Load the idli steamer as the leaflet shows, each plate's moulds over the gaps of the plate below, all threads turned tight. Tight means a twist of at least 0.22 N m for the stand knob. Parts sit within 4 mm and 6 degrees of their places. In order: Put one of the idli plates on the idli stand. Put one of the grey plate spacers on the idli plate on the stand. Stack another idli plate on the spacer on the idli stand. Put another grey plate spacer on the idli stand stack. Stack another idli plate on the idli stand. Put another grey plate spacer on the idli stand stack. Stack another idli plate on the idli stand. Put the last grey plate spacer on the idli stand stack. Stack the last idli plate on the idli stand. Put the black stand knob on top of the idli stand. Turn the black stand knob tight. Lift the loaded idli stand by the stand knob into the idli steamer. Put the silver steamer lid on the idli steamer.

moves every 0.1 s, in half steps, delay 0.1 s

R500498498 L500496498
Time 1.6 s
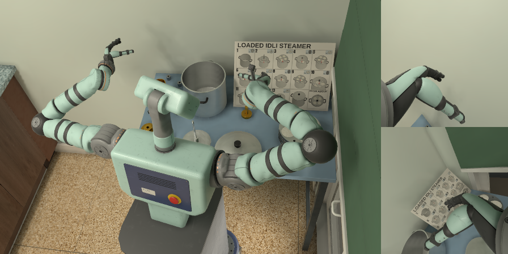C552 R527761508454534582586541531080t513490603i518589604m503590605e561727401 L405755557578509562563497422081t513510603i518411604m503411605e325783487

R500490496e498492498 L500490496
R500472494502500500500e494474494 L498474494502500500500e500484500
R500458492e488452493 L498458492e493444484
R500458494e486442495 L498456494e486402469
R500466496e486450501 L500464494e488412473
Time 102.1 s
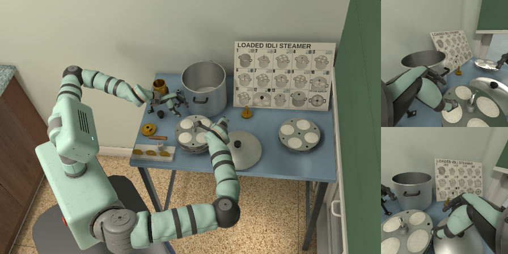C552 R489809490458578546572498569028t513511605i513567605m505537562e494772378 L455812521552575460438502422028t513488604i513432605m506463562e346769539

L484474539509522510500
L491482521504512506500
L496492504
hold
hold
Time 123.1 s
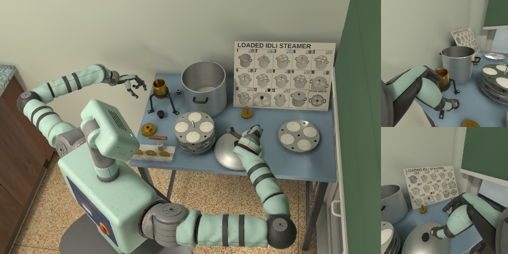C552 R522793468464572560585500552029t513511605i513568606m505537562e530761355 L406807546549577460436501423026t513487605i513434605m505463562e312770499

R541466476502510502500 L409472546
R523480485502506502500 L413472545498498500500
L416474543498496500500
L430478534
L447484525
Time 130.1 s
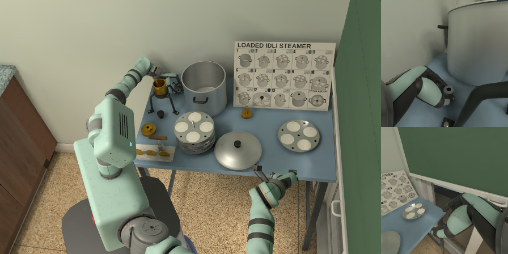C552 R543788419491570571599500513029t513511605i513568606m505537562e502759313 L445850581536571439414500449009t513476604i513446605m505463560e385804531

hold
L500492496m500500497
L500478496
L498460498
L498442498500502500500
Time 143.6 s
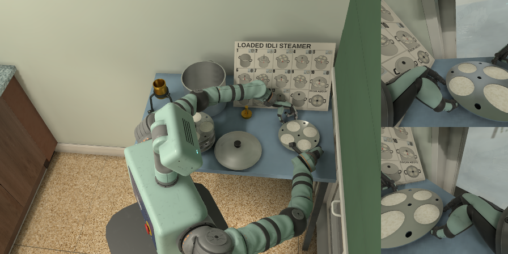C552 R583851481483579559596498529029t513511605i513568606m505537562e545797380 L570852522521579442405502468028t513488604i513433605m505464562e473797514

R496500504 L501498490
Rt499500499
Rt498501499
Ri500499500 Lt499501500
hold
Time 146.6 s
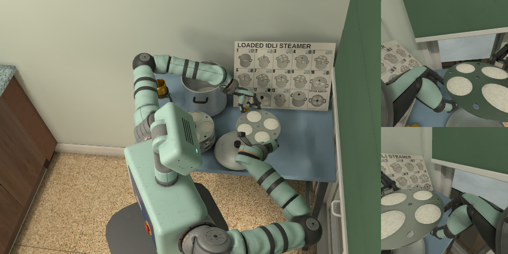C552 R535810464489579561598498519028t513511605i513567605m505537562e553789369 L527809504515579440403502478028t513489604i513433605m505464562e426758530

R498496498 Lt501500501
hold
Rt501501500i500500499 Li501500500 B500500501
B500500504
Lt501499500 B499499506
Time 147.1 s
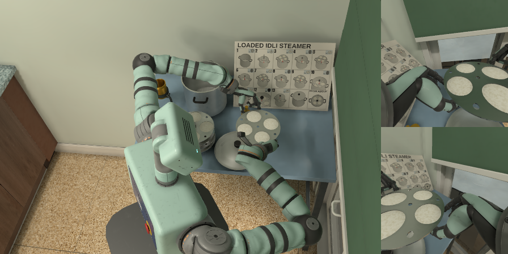C552 R535810464489579561598498520028t513511605i513567605m505537562e553789369 L526809505515579440403502477029t513489605i513432605m505464562e425758530

Rt501501500i500500501 B499499508
B499499511
B499499513
Rt501500500 B498499514
Lt500499500 B498499515
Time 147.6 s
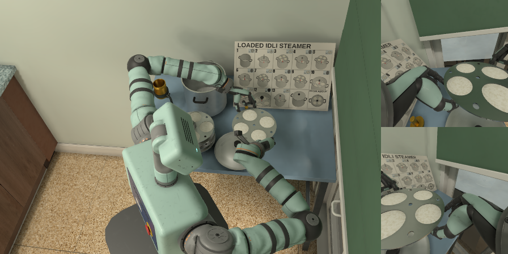C552 R532810467487579560597498524028t513511605i512568606m505537562e554789373 L521809507518579441404502473028t513489605i513432605m505464562e419758528

B498498516
B499498517
Ri501499500 L502498496i500501501 B499499517
Lt501500500 B498499516
Li500501500 B498498515
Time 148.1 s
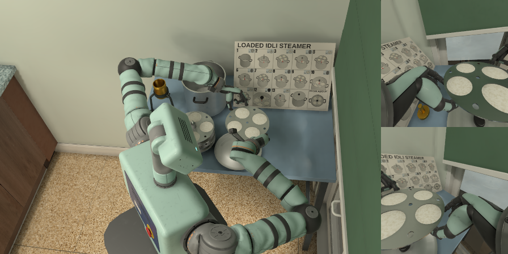C552 R526810471483579559595498530028t513511605i513568606m505537562e555789379 L513810510522579442406502467028t513489605i513432606m505464562e410758525

B499498514
B499499512
B499500510
B499500508
B499499505
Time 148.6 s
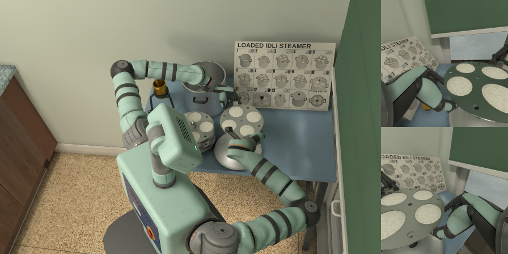C552 R523810474480579559594498534028t513511605i513567606m505537562e555789383 L508809512524579443407502463028t512489605i512432605m505464562e405758523

B500499503
Ri500499499
Li501501500 B500500502
B499500505
Ri501500500 B499499508
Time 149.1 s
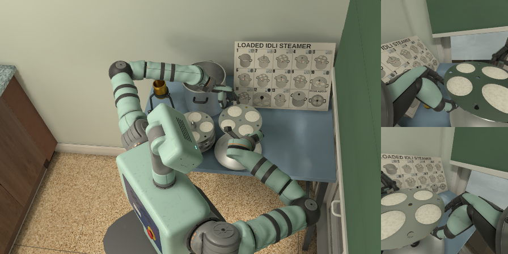C552 R522810475479579558594498535028t513511604i512567605m505537562e555789384 L506810513525579444408502462028t512489605i513433605m505464562e403758522

B499499510
B499499512
Rt500501500 B498499513
Ri500500501 B498499515
B499499516
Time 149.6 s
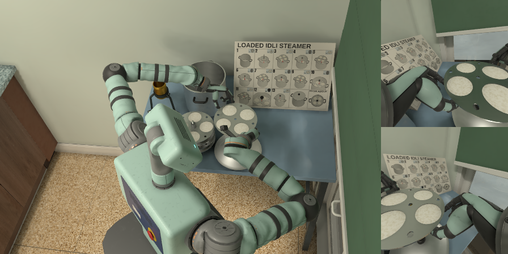C552 R517810477477579557592498540028t512511604i513568605m505537562e555789388 L500810515528579445410502457028t512489605i513433605m505464562e396758519

B499498516
B498498516
Rt501500500 Lt501500499 B498499516
B498499515
B499498514
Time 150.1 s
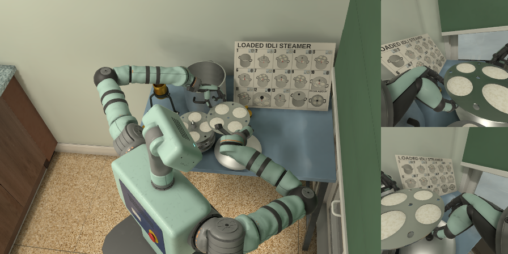C552 R511809480473579556589498545028t512511604i512568606m505537562e555789394 L492810517531579447412502452028t513489604i513433605m505464562e388758514

B499499512
Li499500500 B499499510
Lt502500501 B499499508
Rt502500500 B499500505
Li501500500
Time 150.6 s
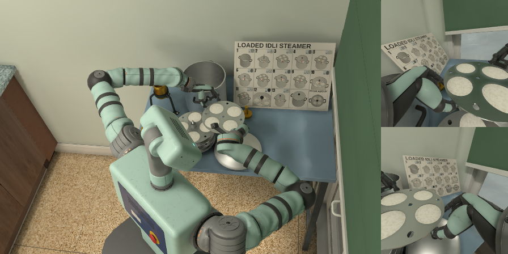C552 R508809482471579555588498548028t513511604i512568606m505537562e554789397 L488810518533579448414502449029t513490604i512433605m505464562e384758511

B500500501
Lt501499500 B500499503
B500499506
Ri501499499 B499499508
Lt501499500 B499499510
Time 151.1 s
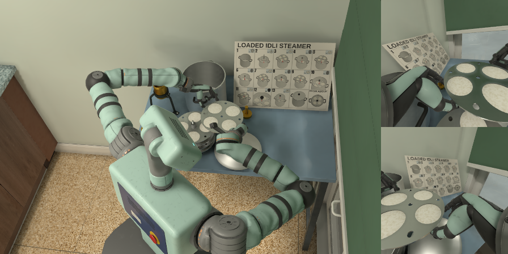C552 R507810483470579554587498550028t513511604i513567605m505537562e554789399 L486810518534579448415502447029t513489604i513432605m505464562e382758510

Rt500500499 B499499512
B499499514
B498499515
B498499516
Rt500500501 B498498516
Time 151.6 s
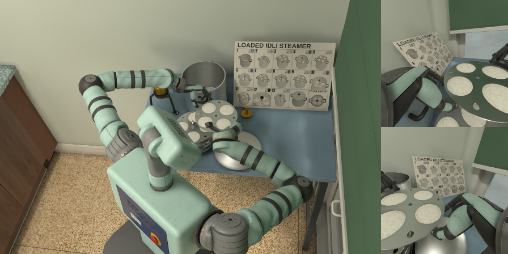C552 R501810485468579553584498554028t513511604i513567605m505537562e553789404 L478810519536579450418502443029t513489604i513432605m505464562e375758506

Ri500500501 B498498516
B499499516
Lt501499500 B499499515
Rt501501500 B499499514
B499499512
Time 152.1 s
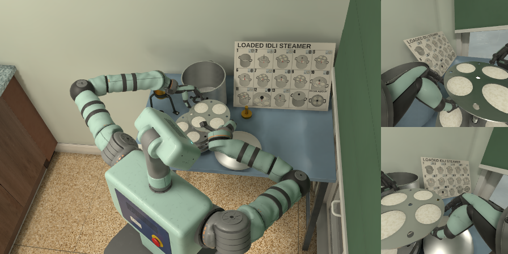C552 R495810487465579550581498559029t512511605i513568606m505537562e552789409 L470810520539579452421502438029t513489604i513432605m505464562e368758500

B499499509
B499499507
Ri501499500 B499499505
hold
B500500502
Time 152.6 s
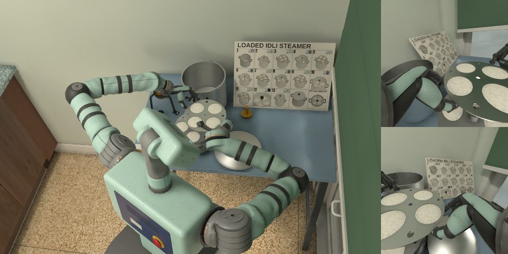C552 R493809488463579550579498561028t513511604i513568605m505537562e552789411 L467810520540579453423502436029t513489604i513432605m505464562e366758498

Lt500499500 B500500504
B499500507
Rt501500500 B499499510
B499499513
B498499515
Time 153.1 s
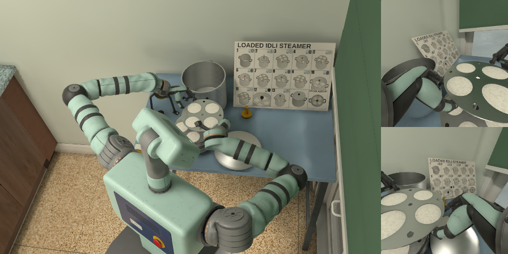C552 R490809489462579549577498564028t513511604i513568605m505537562e551789414 L463810520542579455425502434028t512489604i513432605m505464562e362758495

B498498516
B498498516
B499499515
Lt502499501 B499499513
B499499511
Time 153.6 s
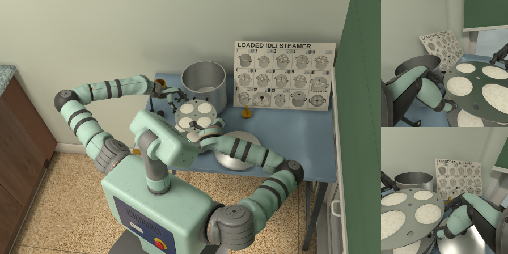C552 R484809490459579546573498568028t513511604i513568605m505537562e549789419 L455810520544579457429502430028t512489605i513432605m505464562e356758489

Li501500500 B499499508
B499499505
hold
Lt501499499
hold
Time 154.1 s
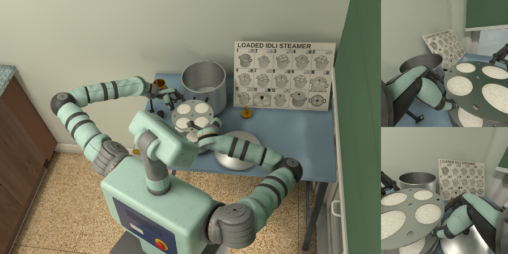C552 R482809490458579546572498569028t513511604i513568605m505537562e549789420 L453810519545579458430502428028t513488605i513432605m505464562e354758487

Lt501500499
Ri500500499 Li500501500
hold
hold
R500506496e496514496 L500506496
